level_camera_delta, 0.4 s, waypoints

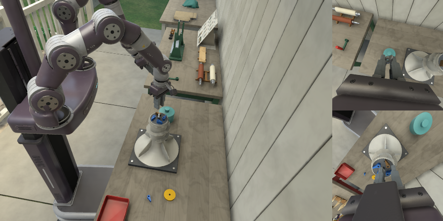R 17 670 778, -1 100 0, 65 0 76, 22. L -17 627 1006, 61 79 10, -2 14 -99, 17. Base. Camera 988, 5 67 74, 100 -8 0

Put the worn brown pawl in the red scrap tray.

R499548500500492500500 L500500500500500500483
